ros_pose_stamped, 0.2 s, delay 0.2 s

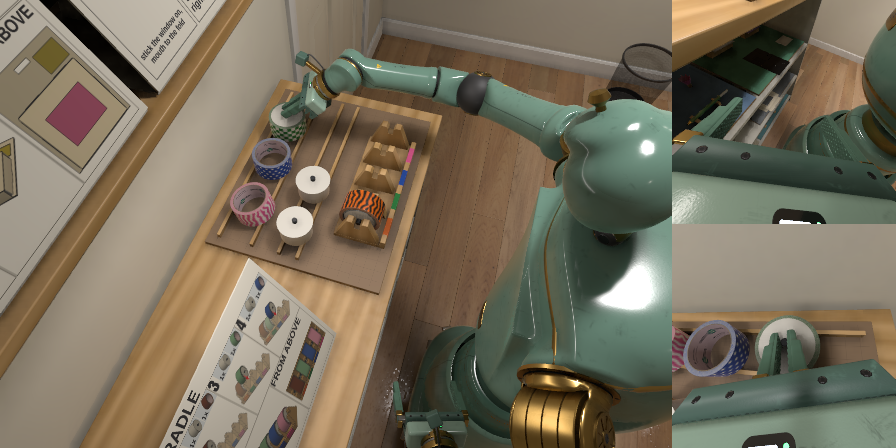R 734 -338 942, 73 21 -65, 28 -96 0, 10. L 217 160 796, 35 -81 -47, -93 -37 -4, 110. Camera 306 413 1823, 19 -47 -86, -94 -35 -1
right_pose: {position: {x: 0.7342, y: -0.3384, z: 0.9417}, orientation: {x: -0.900, y: -0.129, z: -0.412, w: 0.060}}
right_gripper: {position: 0.0105}
left_pose: {position: {x: 0.2169, y: 0.1603, z: 0.7959}, orientation: {x: 0.704, y: -0.491, z: 0.436, w: 0.273}}
left_gripper: {position: 0.1100}

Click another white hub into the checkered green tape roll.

right_pose: {position: {x: 0.7338, y: -0.3384, z: 0.9482}, orientation: {x: -0.904, y: -0.127, z: -0.404, w: 0.062}}
right_gripper: {position: 0.0000}
left_pose: {position: {x: 0.2175, y: 0.1598, z: 0.7960}, orientation: {x: 0.704, y: -0.491, z: 0.435, w: 0.273}}
